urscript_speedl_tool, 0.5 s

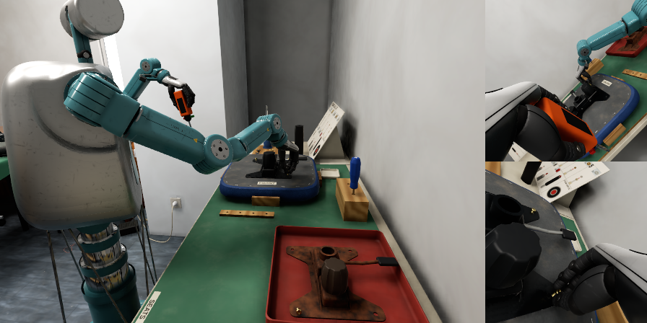R 158 385 1020, 0 100 1, 83 0 56, 0, tips 15 38 125, 25 56 126, 7 50 125. L -261 145 1226, 20 98 -6, -94 21 26, 36, tips 16 -22 124, 21 -72 126, 4 -73 125. Base. Camera 492, -2 32 95, 100 5 0

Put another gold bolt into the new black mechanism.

speedl(in_tool([0.002, 0.000, 0.020, 0.00, 0.00, 0.00]), a=5) # right
rq_move(255) # right
set_thumb([0.000, 0.000, 0.000]) # right
set_index([0.000, 0.000, 0.000]) # right
set_middle([0.000, 0.000, 0.000]) # right
speedl(in_tool([0.000, 0.000, 0.000, 0.00, 0.00, 0.00]), a=5) # left
rq_move(199) # left
set_thumb([0.000, 0.000, 0.000]) # left
set_index([0.000, 0.000, 0.000]) # left
set_middle([0.000, 0.000, 0.000]) # left
set_base([0.000, 0.000, 0.000])
